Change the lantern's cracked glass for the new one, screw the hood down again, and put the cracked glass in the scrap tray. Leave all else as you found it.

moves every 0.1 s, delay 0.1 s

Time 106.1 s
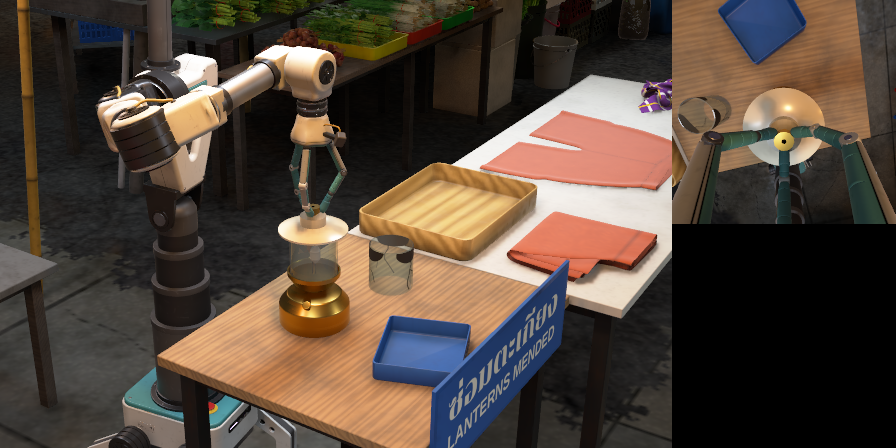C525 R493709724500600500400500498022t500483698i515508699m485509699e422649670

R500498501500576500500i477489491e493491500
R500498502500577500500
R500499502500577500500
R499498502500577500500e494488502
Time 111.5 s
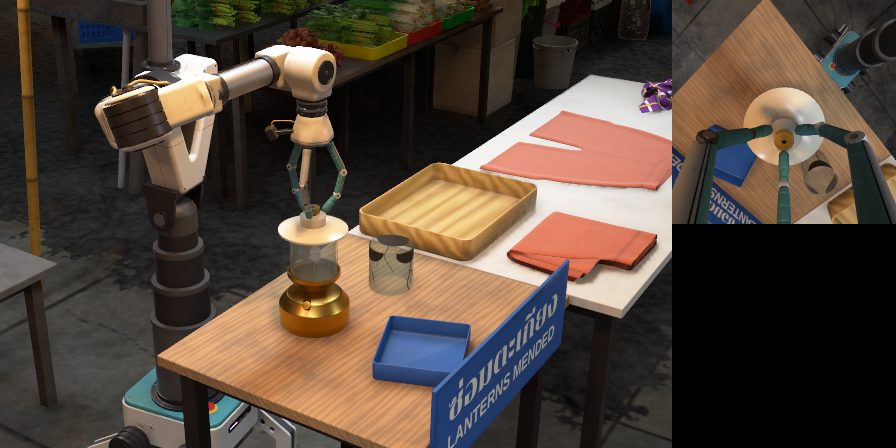C525 R493709724500600500507500600037t500475700i522512699m478512699e420642671

R500499502500423500500
R500499502500423500500
R500499502500423500500e500513496
R500499501500423500500
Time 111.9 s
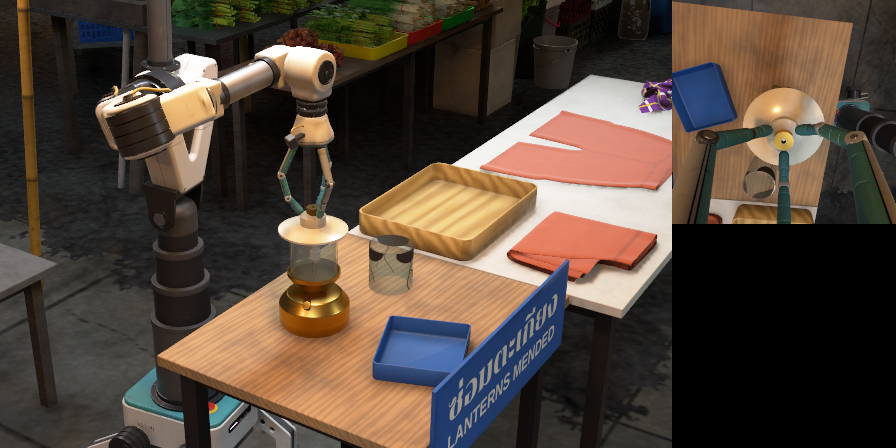C525 R493708724500600500431500572037t500475700i522512699m478512699e421646670

R499499501500423500500e499510497
R499499502500423500500
R499498502500427500500
R499498501500446500500
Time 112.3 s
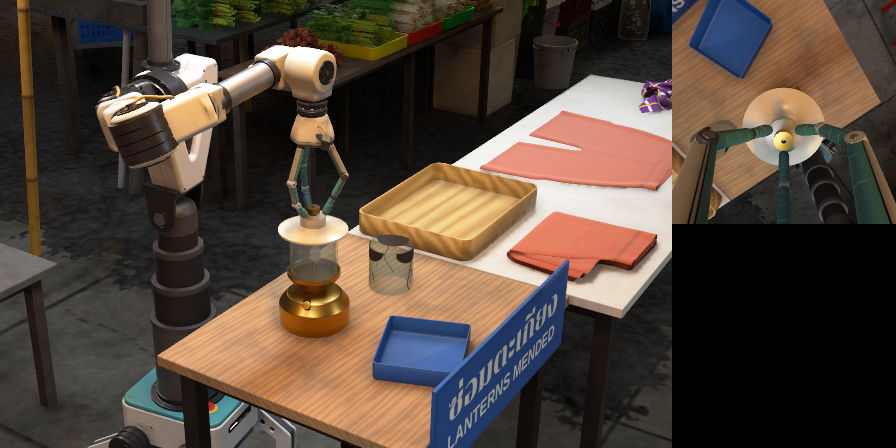C525 R493709724500600500400500497037t500475700i522512699m478512699e422649669

R500499501
hold
hold
hold
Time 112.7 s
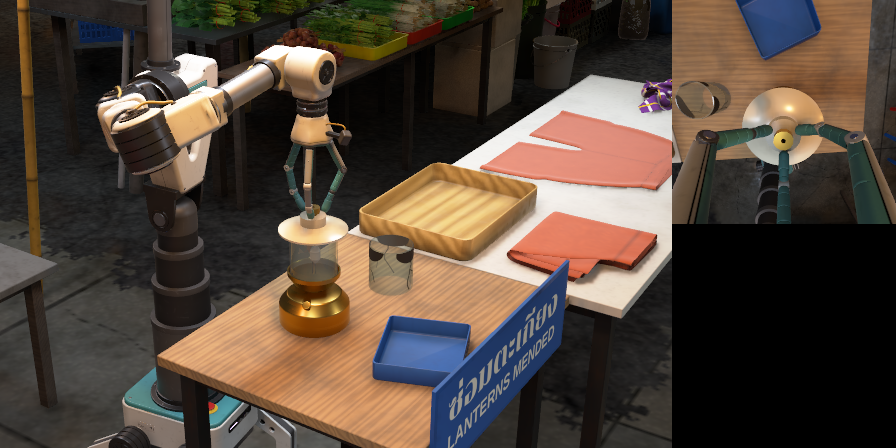C525 R493709724500600500408500462037t500475700i522512699m478512699e422651669

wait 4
R500499502
hold
hold
Rt500505500i496498500m503498500
R499499502
Rt500505500i496498500m503498500
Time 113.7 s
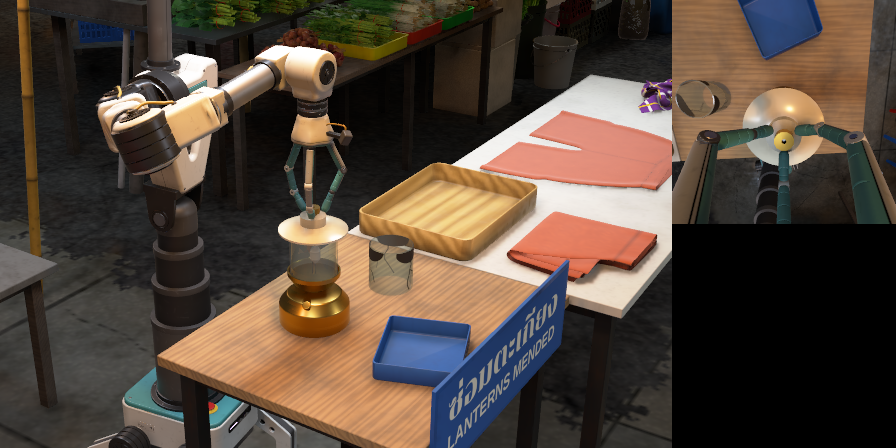C525 R493709724500600500408500461030t500479700i519511699m481511699e422651669

Rt500503500i497498500m503498500
Rt500503499i497498499
R499499501500505500500t500508497i490494496m509495497
R499499501500524500500t500513496i484491494m515492495e496496500
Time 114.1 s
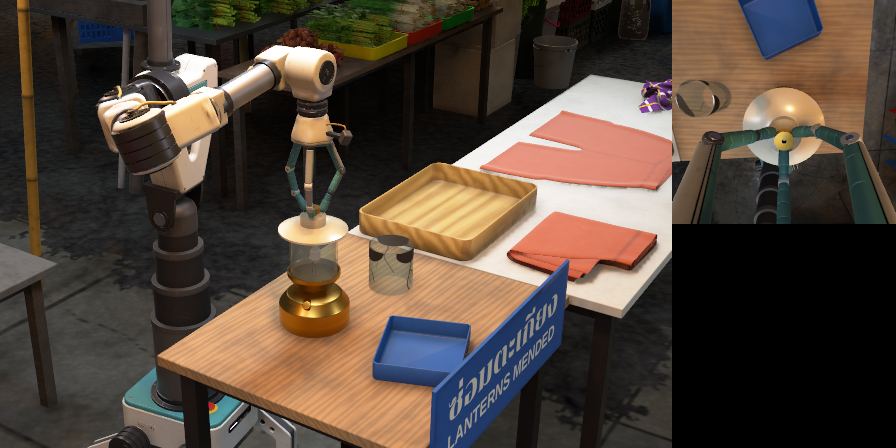C525 R493709724500600500407500462024t500482699i516509699m484509699e422651669

R499499502500546500500t500510497i488493496m511494496
R499498502500564499500t500511496i486492495m512492495
R499498502500572499500i486493495e493489501
R499498501500575500500t500511497i485493495
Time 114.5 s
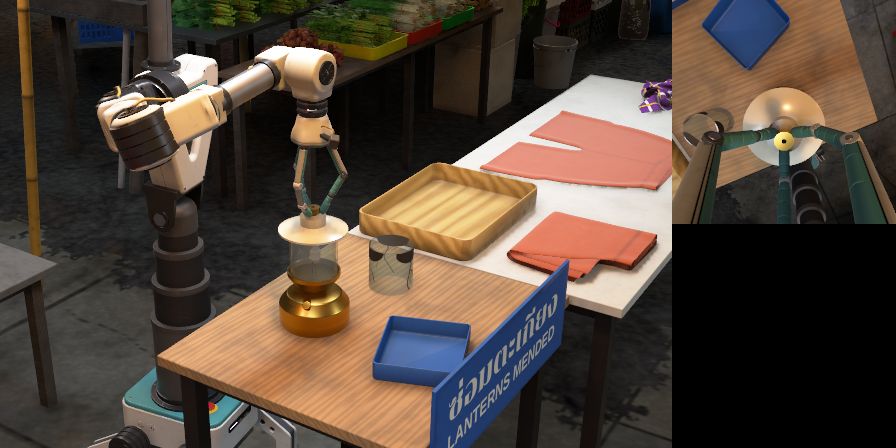C525 R493709724500600500402500518022t500483698i516508698m485509698e421649669

R499498501500576500500m511492496
R500499502500577500500t500512497i485492495m513492496e495491501
R500498502500577500500t500511497i486493496m512492496
R499499502500577500500i486493495e495489502
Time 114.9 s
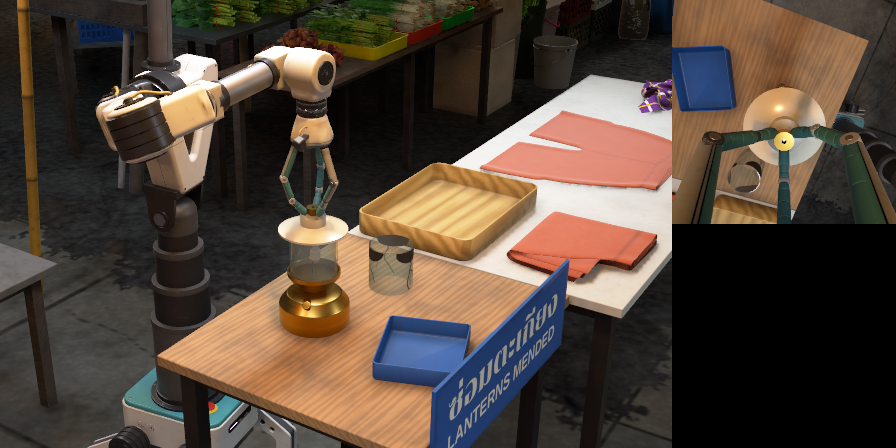C525 R493709724500600500447500585022t500483699i515509699m485509699e420645670

R499498502500577500500
R499499502500577500500
R499499502500577501500e495489502
R500499502500577501500
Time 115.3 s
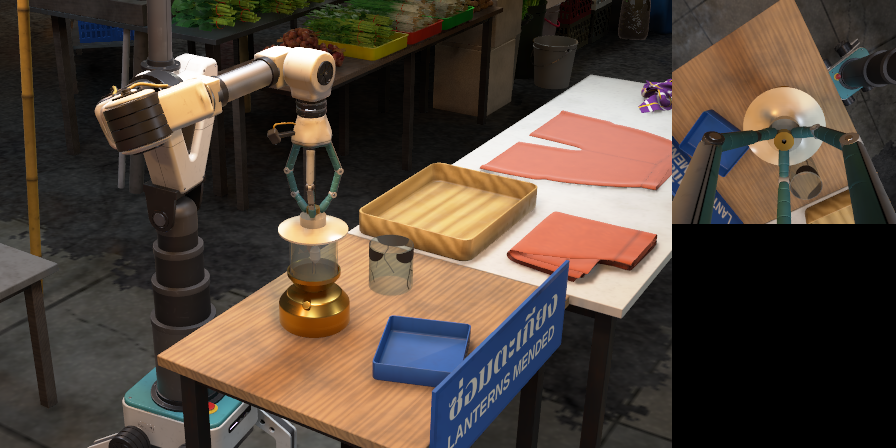C525 R493709724500600500527500596022t500483699i515509699m485509699e419642671

R500498502500577500500
R500498502500577500500e495489503
R499498502500577500500
R499499502500577500500e493487503
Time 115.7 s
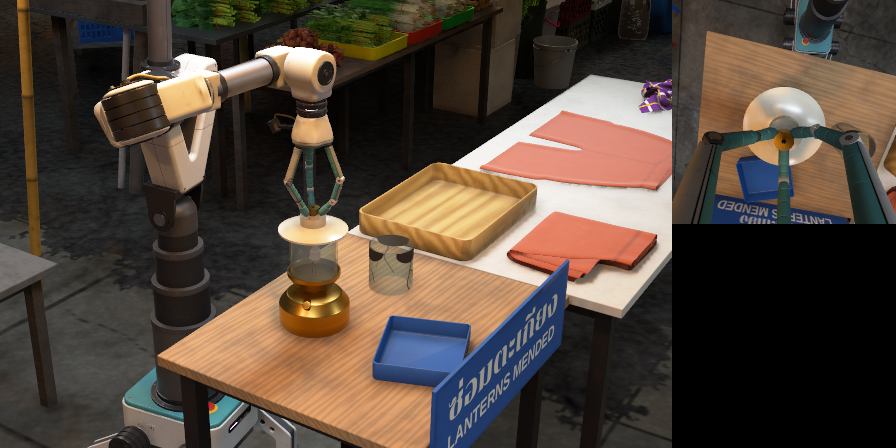C525 R493709724500600500590500544022t500483699i515509699m485509699e418637672

R500499502500577500500
R500499502500577500500
R500499502500577500500e495488504
R500498502500577500500
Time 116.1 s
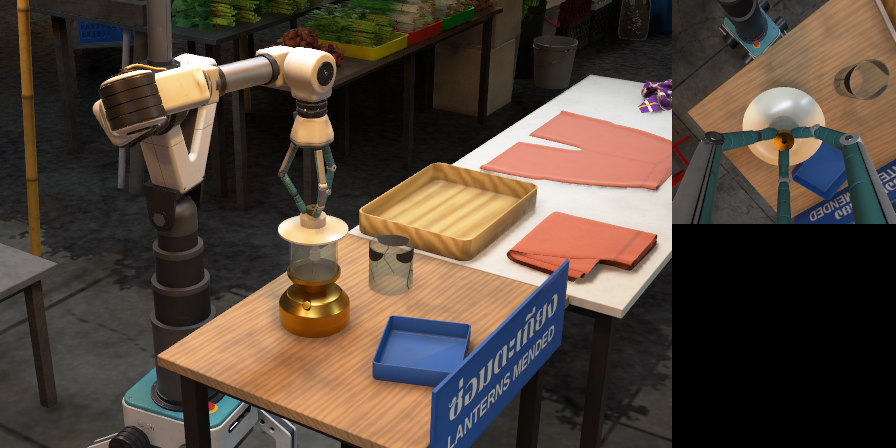C525 R493709724500600500593500463022t500483699i515509699m484509699e417633674

R499498501500577500500
R499498501500577500500e494487505
R500499501500577500500
R500499502499577500500e495484507
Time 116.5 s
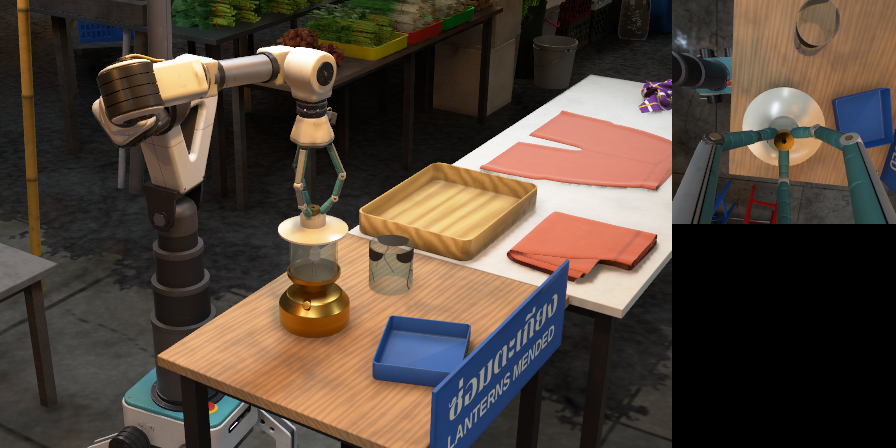C525 R493709724500600500535500406022t500483699i515509699m485509699e416629676

R500499502499573500500
R499498502500554500500
R499498501500532500500
R499498501i487492495m513491495
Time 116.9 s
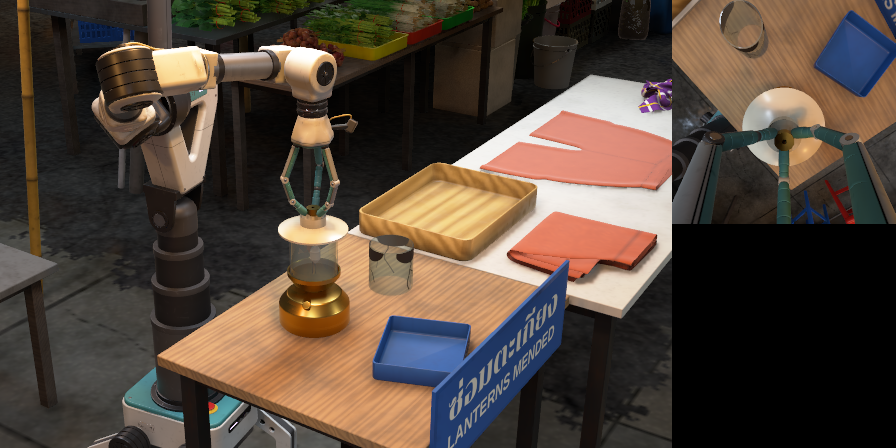C525 R493709724500600500471500404022t500483699i515509699m485509699e416625678

hold
hold
hold
Rt500508498i490494497m510493496
R500499502500496500500t500503499i496498499m503498499
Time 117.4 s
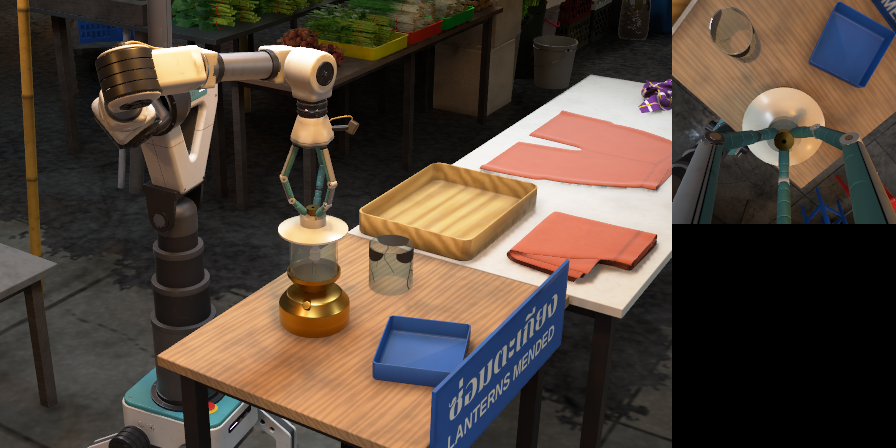C525 R493709724500600500468500405022t500483699i515509699m485509699e416624678

R500499502500477500500t500499500i501500500m499500500e499504497
R500499502500456500500t500499500i501501500m499501500
R499499501500440500500t500498500i502500500m499501500
R499499501500432500500t500498500i502500500m499502500
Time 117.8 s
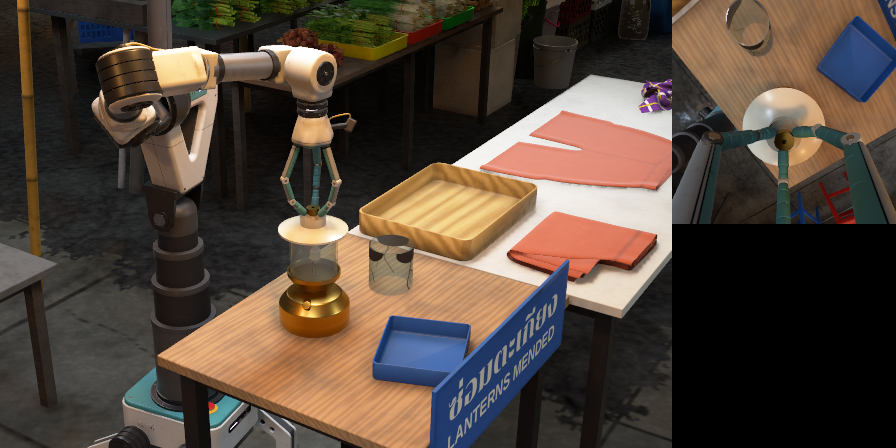C525 R493709724500600500503500400027t500481699i517510699m482510699e416626677

R499499501500429500500t500495500i504502500m497503500e501517492
R499499501500428500500m496502500
R500498502500428500500t500497500
R500498502500428500500t500498500i501501500e500515493
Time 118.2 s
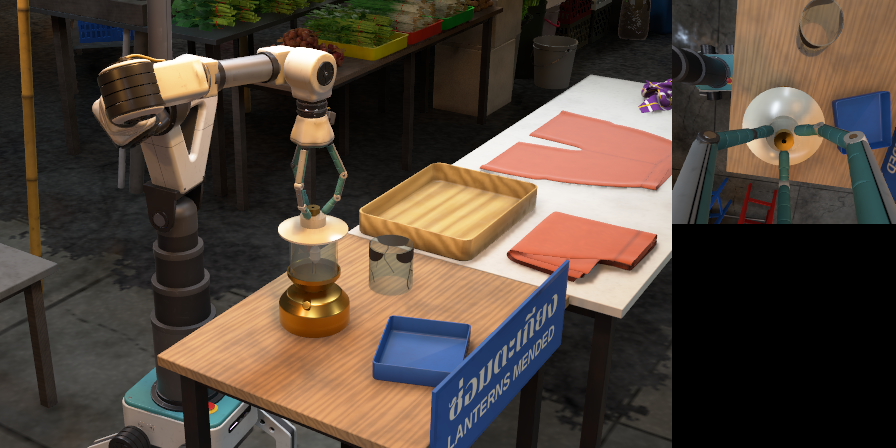C525 R493709724500600500572500431036t500476699i521512699m479512699e417631674

R500499502500428500500
R499499501500428500500e500514494
R499499502500428500500i501500500
R499499501500428500500e500512495
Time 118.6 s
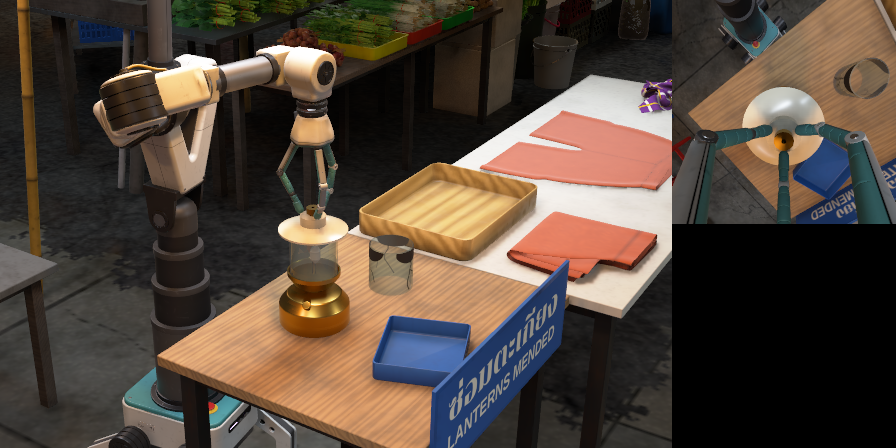C525 R493709724500600500600500502037t500474699i522512699m478512699e418635673

R500499501500428500500
R500499502500428500500
R500499502500428500500e502513496
R499499501500427500500
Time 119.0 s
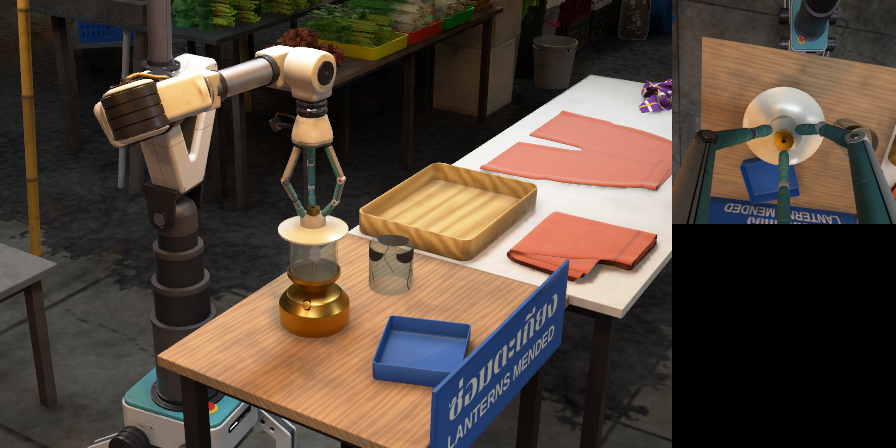C525 R493709724500600500570500572038t500474699i522512699m478512699e419639672

R499498502500427500500
R499498501500428500500e500512496
R499499501500428500500
R500499501500428500500
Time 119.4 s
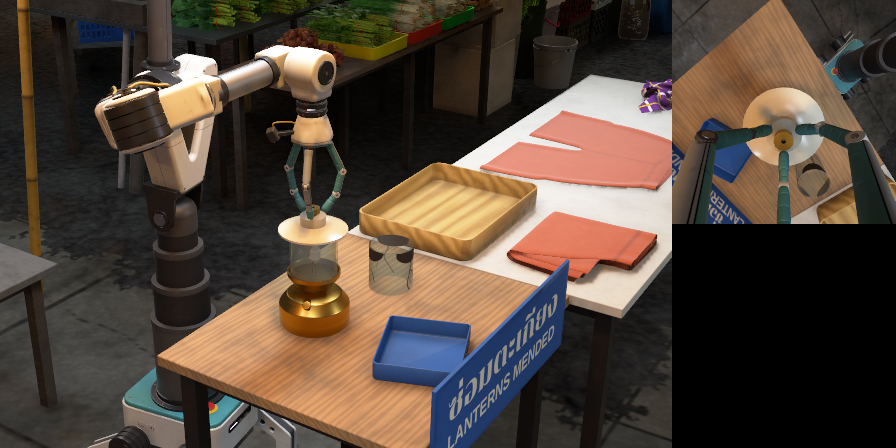C525 R493709724500600500498500600038t500474699i522512699m478512699e420643671

R500499502500428500500e501511497
R500499502500428499500
R500499502500428499500
R499498502500427499500e500512497
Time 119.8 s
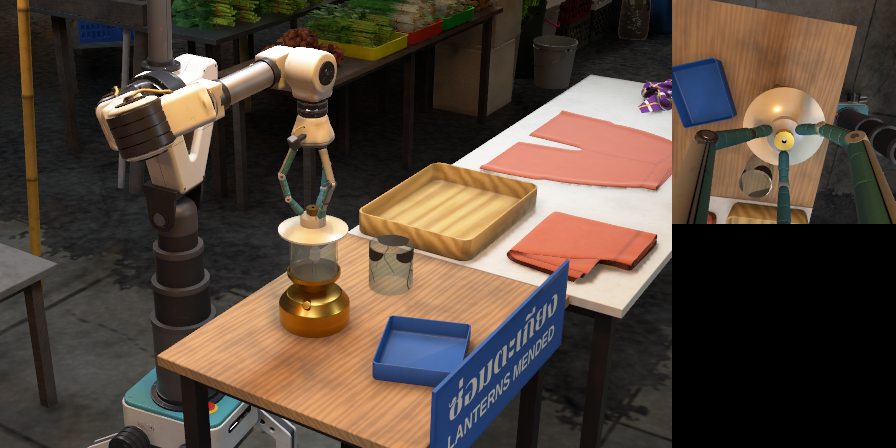C525 R493709724500600500428500570038t500474699i522512699m478512699e421646670

R499499501499427500500
R499499502500428500500e500508498
R499499502500428500500
R500498501500432500500
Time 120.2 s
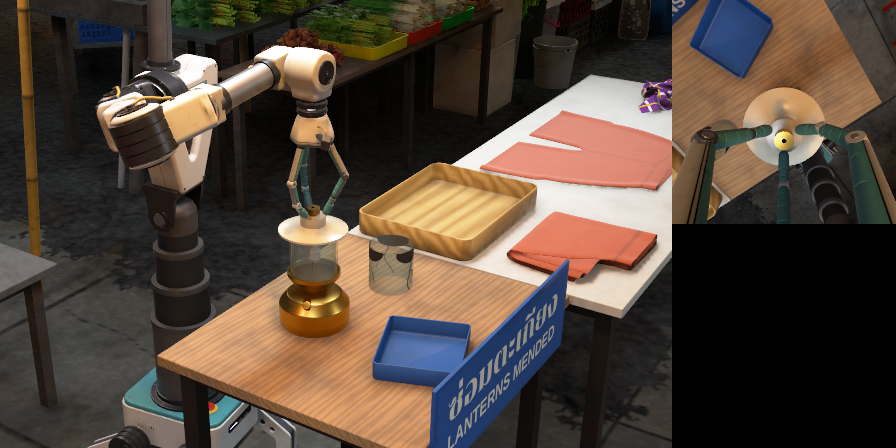C525 R493709724500600500400500498038t500474699i522512699m478512699e422649669

R500499501500449500500
hold
hold
hold
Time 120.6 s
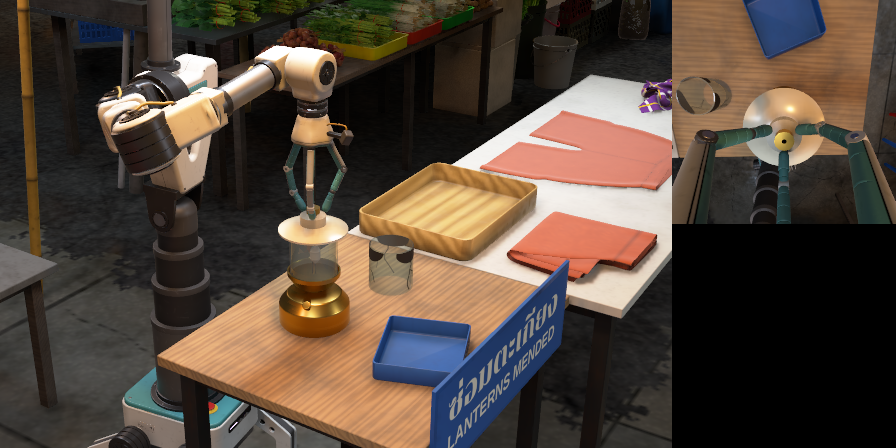C525 R493709724500600500410500456038t500474699i522512699m478512699e422651669

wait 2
Rt500502500i498499500m502499500
Rt500504500i496498500m503498500
Rm503498500
Rt500504500i496498500m503498500
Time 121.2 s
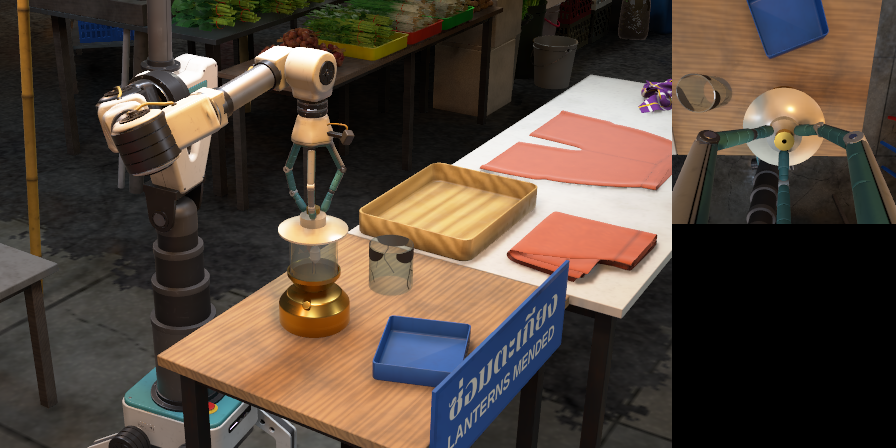C525 R493709724500600500411500455031t500478699i519511699m481511699e422651669

Rt500504500i496498500m503498500
Rt500504500i496498500m503499500
Rt500504500i500501500m504498500
Rt500503499i495497498m505498499
Rt500511496i485491494m515492494
Rt500513495i481489493m518490493
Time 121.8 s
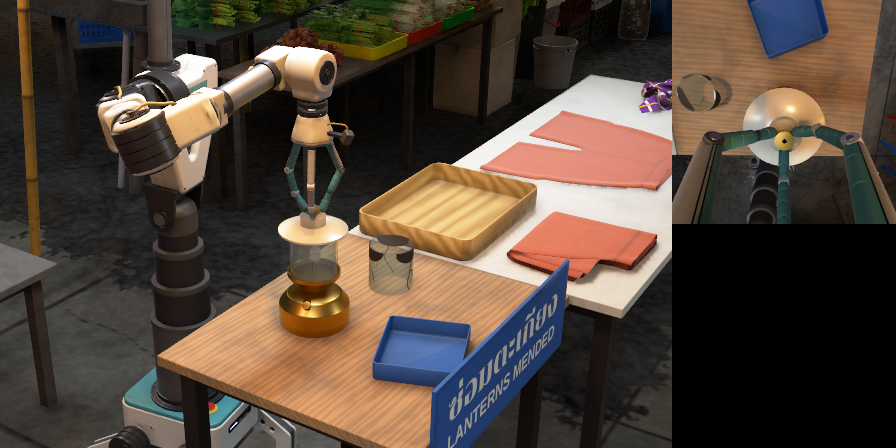C525 R493709724500600500410500455023t500483699i516509699m484509699e422651669

R499498501500503500500
R499498501500520500500
R499498501500541500500e495494500
R499499502499557500500i482492493
R499499502499565500500
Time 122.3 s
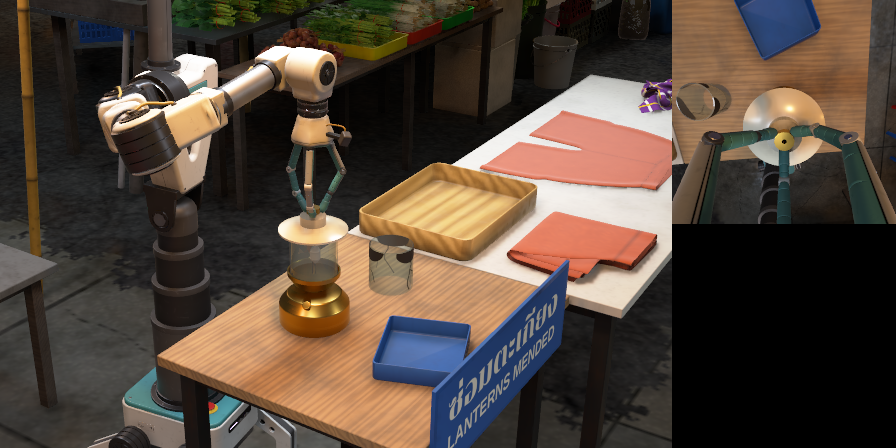C525 R493709724500600501402500479022t500483698i516507699m485509699e422650669

R499499502499568500500t500513496i480493493m517489493e494491500
R499499502500569500500
R499499502500569500500i478493493m518488493
R499499502500569500500t500514495i478492492m519488492e494491501
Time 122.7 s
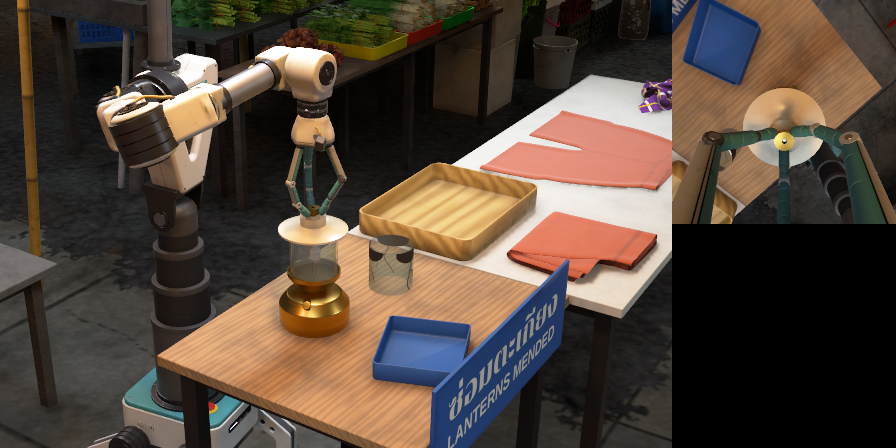C525 R493709724500600500413500549022t500483698i516508699m484509699e421647670

R499499502500569500500t500515495i477492491m520487491
R499499502500569500500t500517494i474490490m523486490
R499500502500569500500t500518494i473489490m524485490e495490502
R500500502500569500500
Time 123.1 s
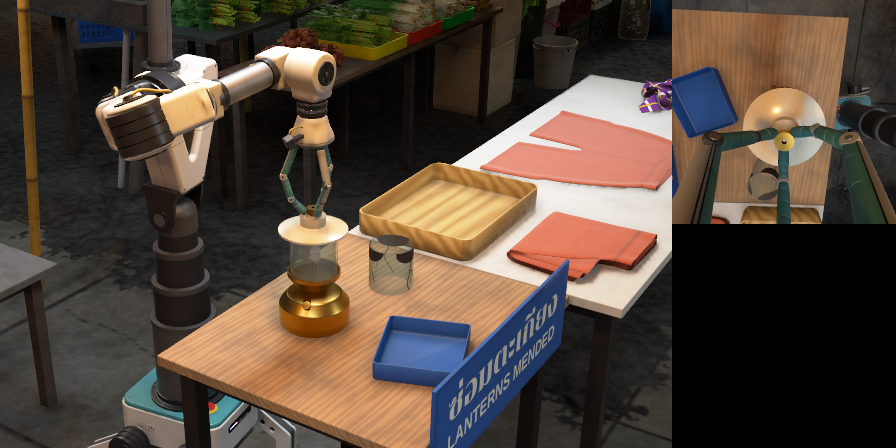C525 R493709724500600500470500595022t500483698i516508699m484508699e420644670

R500500503499569500500i474490490m525486489
R500500502499568500500
R500500502500568500500e495491502
R500500502500567500500
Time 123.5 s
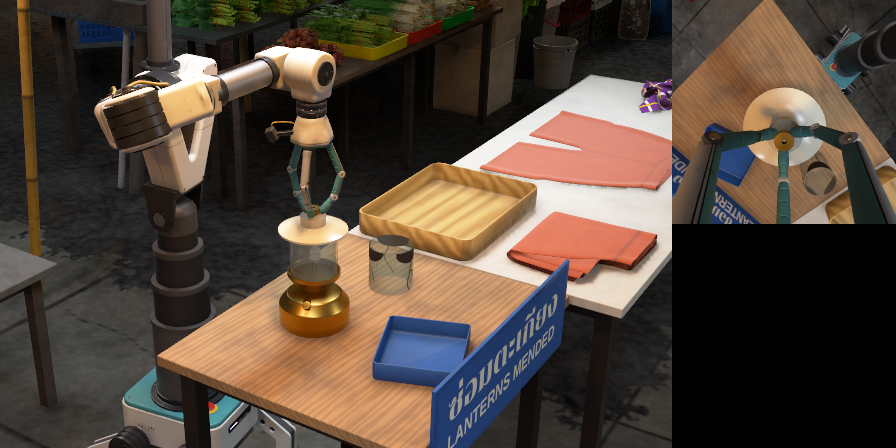C525 R493709724500600500542500591022t500483698i515508699m484508699e419640671

R500500502500557500500
R500500502500545500500
R500500502500534500500i473491490
R500500502500527500500
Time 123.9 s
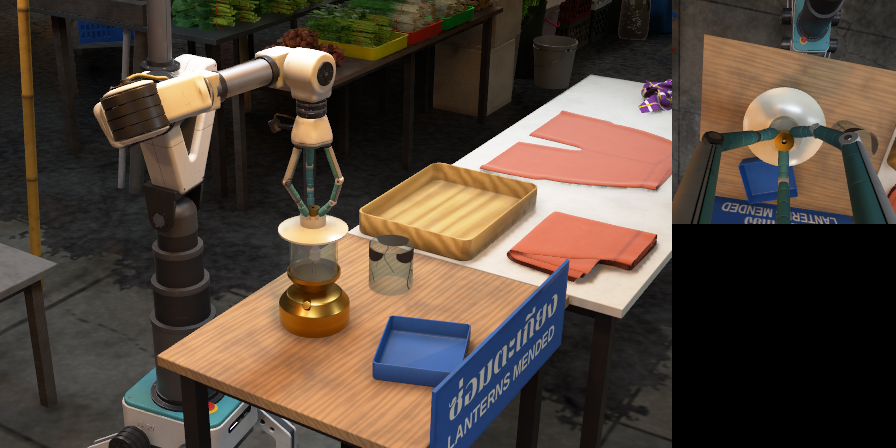C525 R493709724500600500586500550022t500483698i515508699m484508699e419638672

R500500502500522500500
R500500501500519500500e496497500
R500500501500517500500
R500500501500515500500
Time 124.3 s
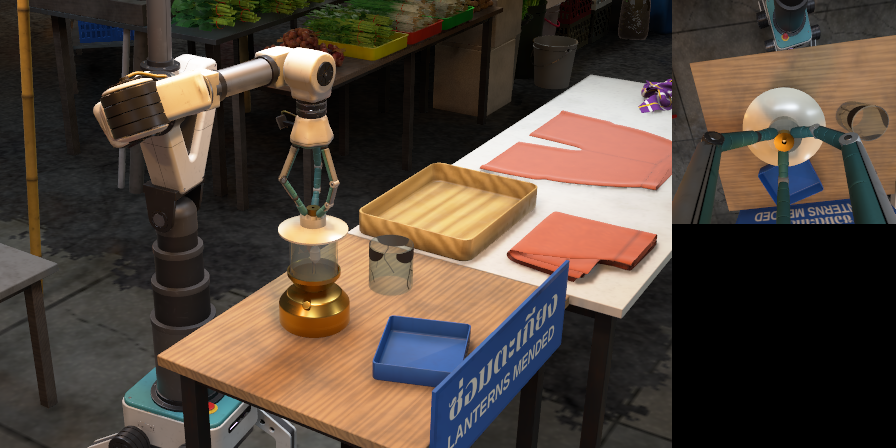C525 R493709724500600500596500527022t500484698i515508699m484508699e418637672

R500500501500511500500
hold
hold
hold
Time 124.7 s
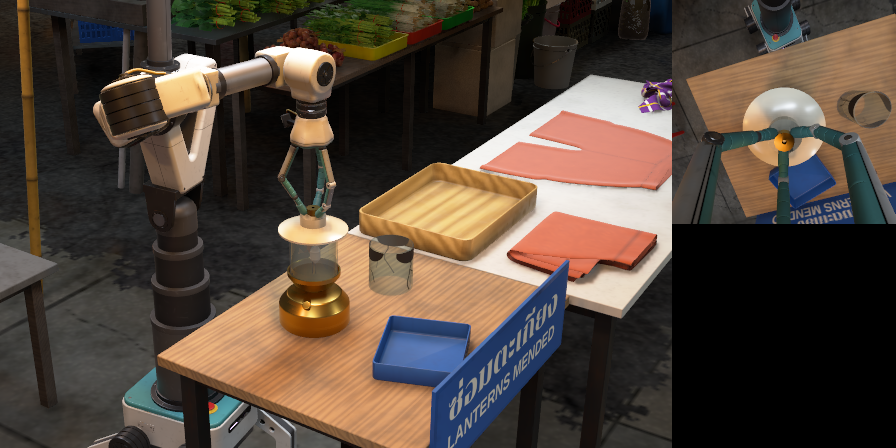C525 R493709724500600500599500516022t500484698i515508699m484508699e418636672

hold
R500500501500510500500
R500500501499522500500
R500500501499536500500t500517494i473492490
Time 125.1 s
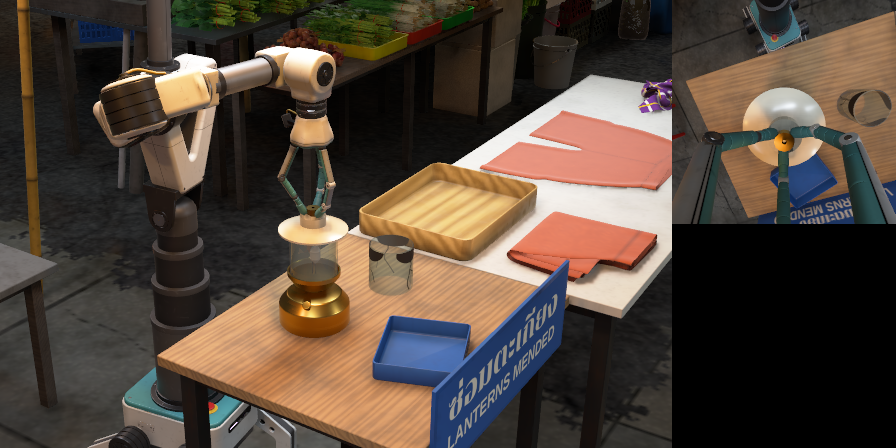C525 R493709724500600501599500511022t500484698i515508699m484508699e418636673

R500500501499546500500e497493502
R500500501500552500500
R500500501500554500500
R500500501500552500500e495492502
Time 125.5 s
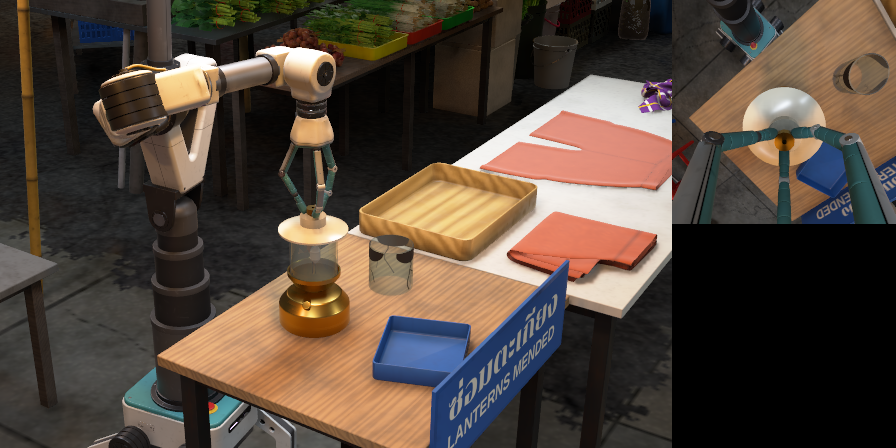C525 R493709724500600500593500463021t500484698i515509699m485510698e417633673

R500500501500549500500
R500500501500543500500
R500500501500537500500
R500500501500532500500
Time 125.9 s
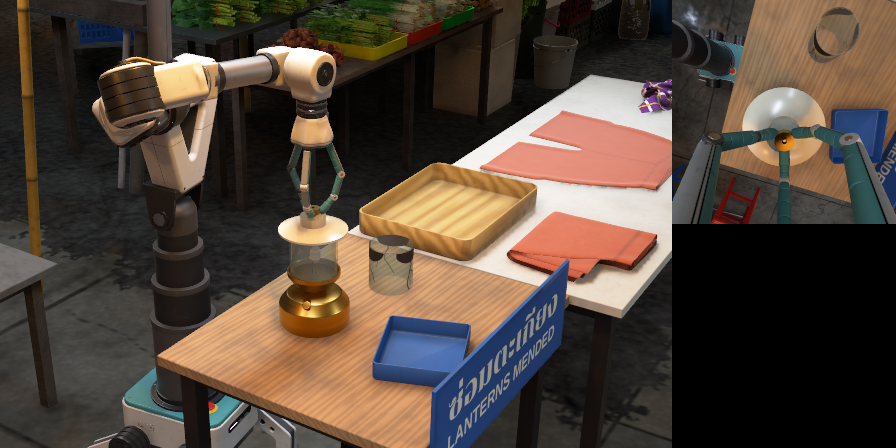C525 R493709724500600500563500422021t500484698i515509699m485509698e417631674

R500500501500528500500e497495502
R500500501500524500500
R500500501500522500500
R500500501500520500500
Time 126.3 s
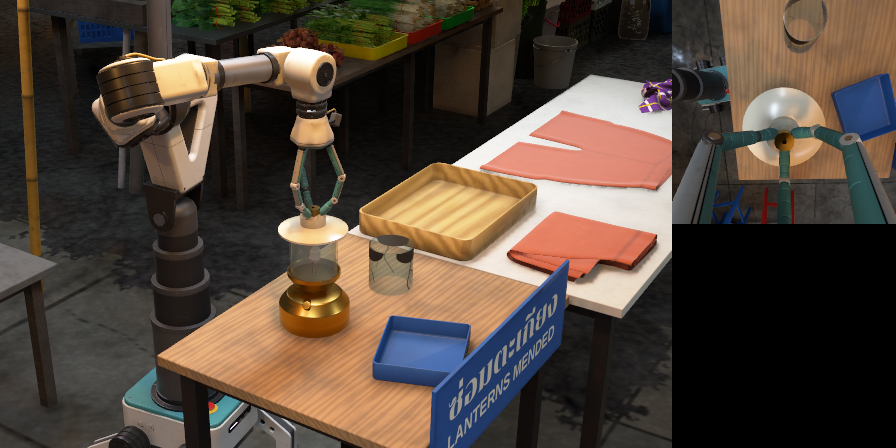C525 R493709724500600500536500407021t500484698i515509699m485510698e416629675

R500500501499518500500i473490489m523483489
R500500501499516500500
R500500501499515500500
R500500501500514500500
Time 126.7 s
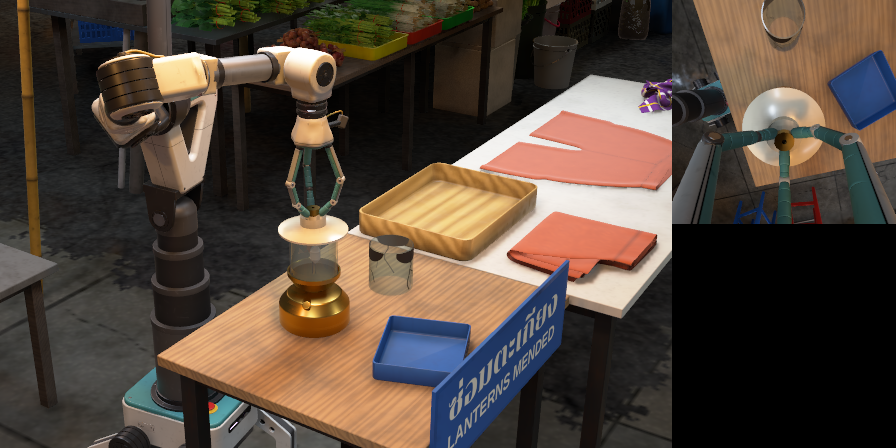C525 R493709724500600500517500402021t500484698i515509699m485509698e416628676

R499500501500514500500
R499500501500513500500
R499500501500512500500
R500500501500511500500
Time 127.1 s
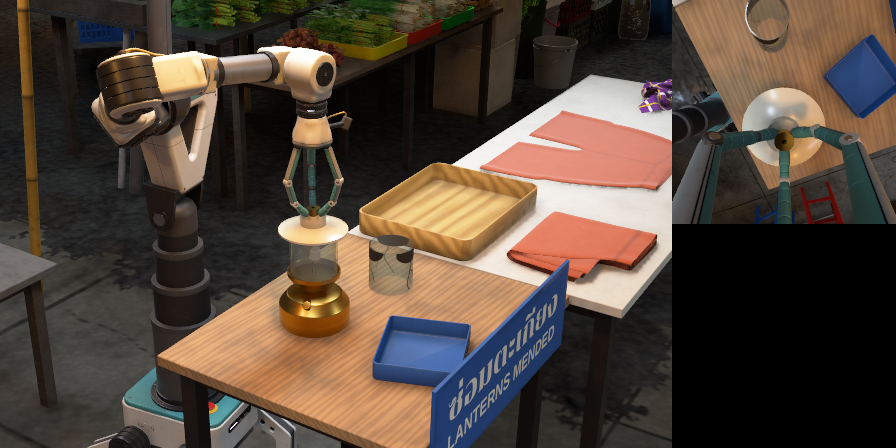C525 R493709724500600500503500400021t500484698i515508699m485510698e416627676

R500500501500511500500
R500500501500511500500
R500500501500510500500i472492489m522482489e498497501
R500500501500508500500
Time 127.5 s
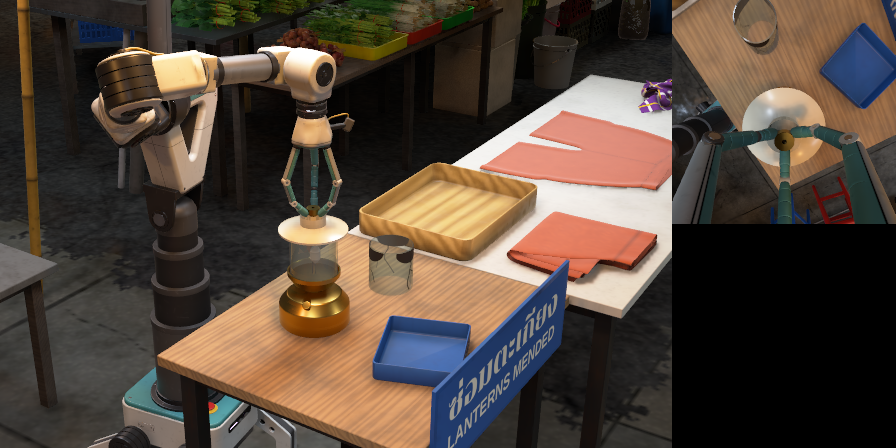C525 R493709724500600500490500400021t500484698i515508699m486510698e416627676

hold
hold
Rm521480489
hold
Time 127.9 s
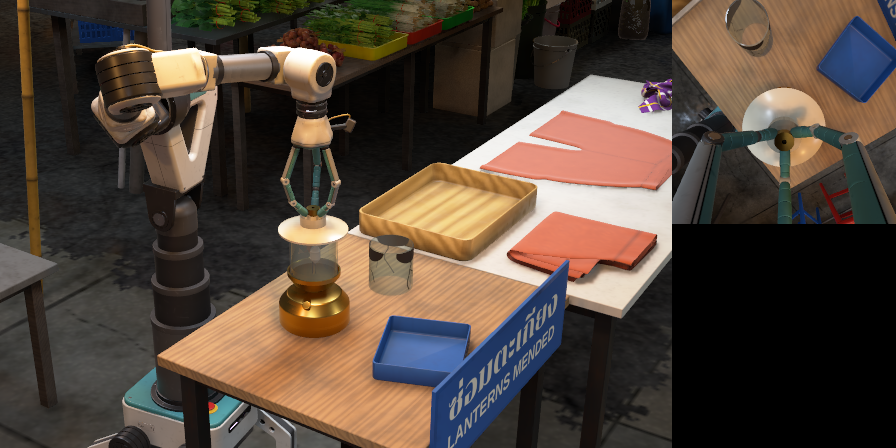C525 R493709724500600500485500401021t500484698i515508699m486510698e416626677

hold
R499500501500502500500
R499500501500505500500
R499500501500508500500i471493489m521480489
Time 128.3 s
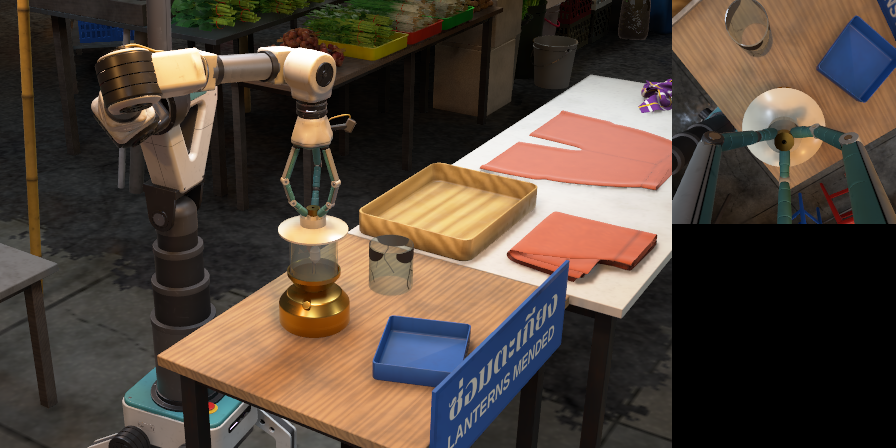C525 R493709724500600500484500401021t500484698i515508699m485510698e416626677

R499500501500509500500
R499500501499509500500
R499500501499509501500
hold
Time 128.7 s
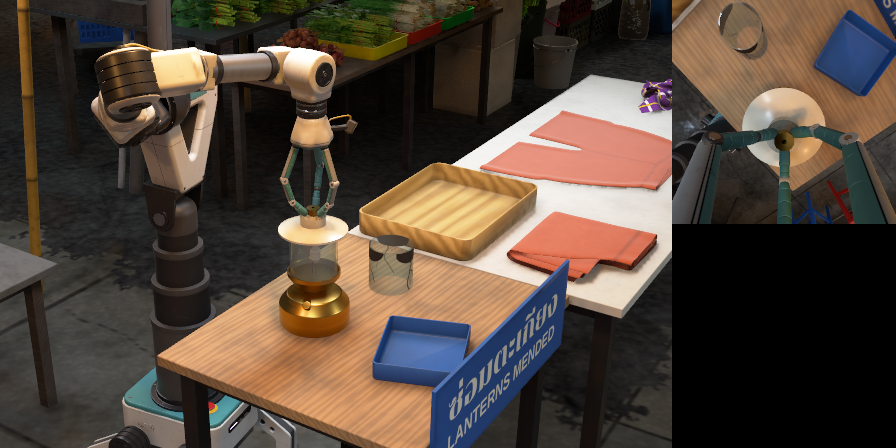C525 R493709724500600500475500403021t500483698i515508699m486509698e416625677

R500500501500504500500
Ri471494489m520479489
hold
hold
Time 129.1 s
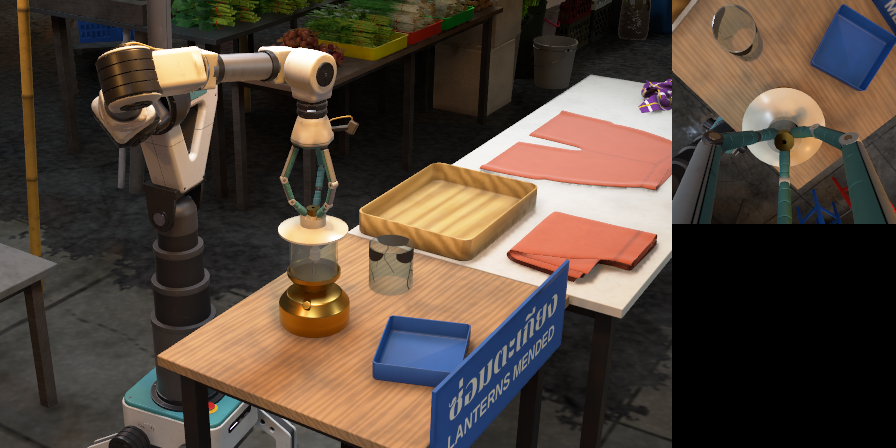C525 R493709724500600500471500404021t500483698i515508699m485509698e416625677

R499498501t500508498i485497496m510489496
R499497501t500499500i500499500m501500500
R499496501i501500500m499500500
R500494502t500499500i501501500m499500500
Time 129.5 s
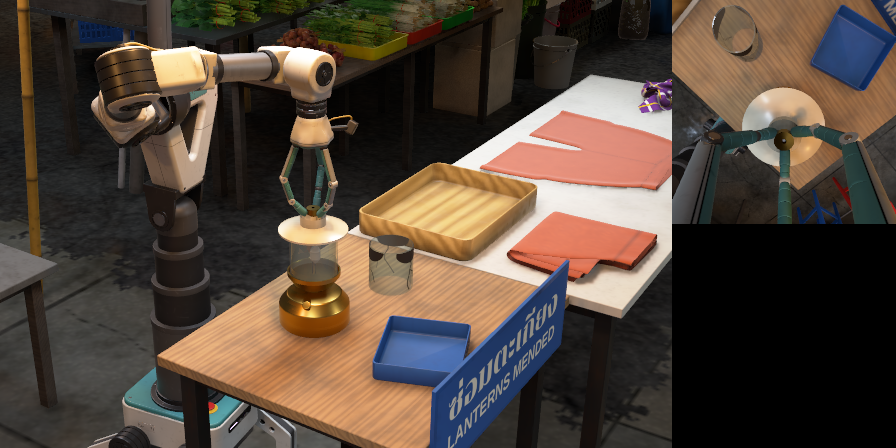C525 R493709724500600500471500404025t500481698i517508699m485511699e416625677

R500485502500498500500t500499500i501502500m498500500
R500475503500496500500t500498500i501502500m498501500
R505470507500494500500t500491500i508505500m492504500
R511470513500493500500t500485500i512508500m487507500
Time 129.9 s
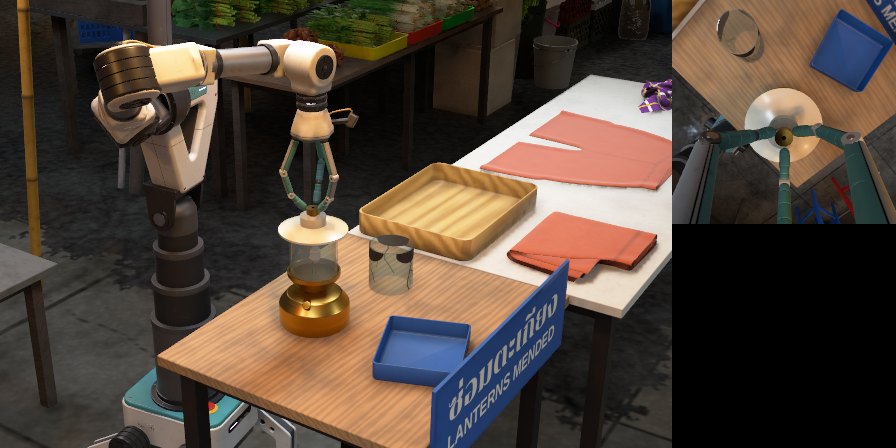C525 R494703725500600500474500403032t500477699i520511699m481512699e415623678

R523475524500492500500t500482501i516509500m484508501e524484518
R533480534500492501500t500482501i516509500m484509501
R542487543499492500500t500482500i516509500m484509500
R547493548499492500500t500483500i515509500m484509500
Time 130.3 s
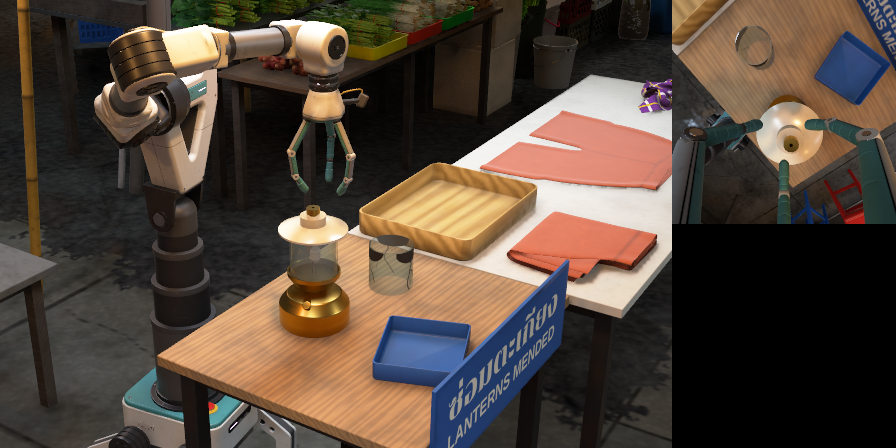C525 R503696733500600500482500402080t500453699i540523699m460523700e426618685

R549502550500492500500t500483500i515509500m485509500
R549511549500493500500t500486500i513508500m487508500e555500535
R547521548501493499500t500491500e553506534
R545530545500493499500
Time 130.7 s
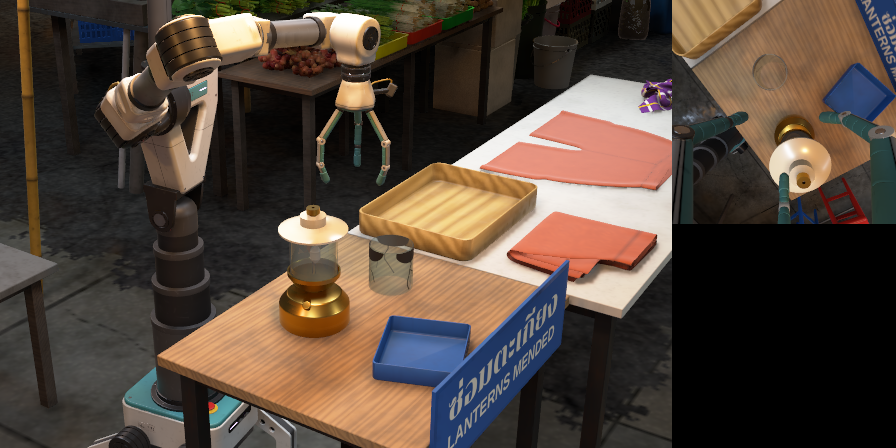C525 R519699747499600500490500400119t500434699i557533700m443533700e444617696

R540539541500492499500
R535548536500492499500m499500500
R529555530500492499500
R523560524501493499500e534530515
